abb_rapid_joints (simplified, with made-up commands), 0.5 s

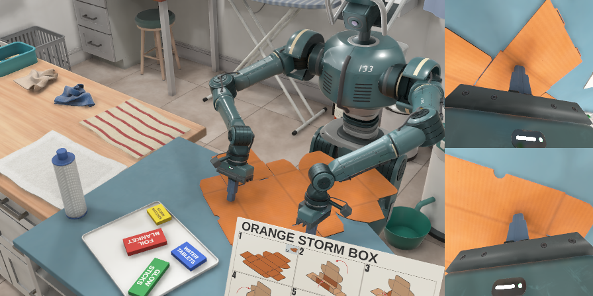R joints 75 30 -83 85 -115 79 -125, 569 -135 17, 28 1 -96, 0 -100 -2, 0. L joints 99 25 -121 74 -81 59 -43, 587 166 16, 19 0 -98, 98 -1 19, 0. Torso joints 476. Base. Camera 1574 720 1086, -63 -55 -55, -64 77 -4
T_ROB_R: MoveAbsJ [75.2,30.3,-82.5,84.6,-115.5,78.5,-124.7], v10, fine, tool0;
T_ROB_R: g_MoveTo 0.0;
T_ROB_L: MoveAbsJ [99.5,24.8,-121.4,74.2,-81.4,59.0,-43.2], v10, fine, tool0;
T_ROB_L: g_MoveTo 0.0;
Set_torso [476.4];
Set_base [0.0,0.0,0.0];

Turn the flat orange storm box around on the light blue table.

T_ROB_R: MoveAbsJ [73.9,32.1,-83.6,90.0,-115.8,79.8,-121.2], v60, fine, tool0;
T_ROB_R: g_MoveTo 0.4;
T_ROB_L: MoveAbsJ [96.8,21.6,-120.5,67.5,-80.6,59.0,-46.1], v60, fine, tool0;
Set_torso [475.2];
Set_base [0.0,0.1,0.0];
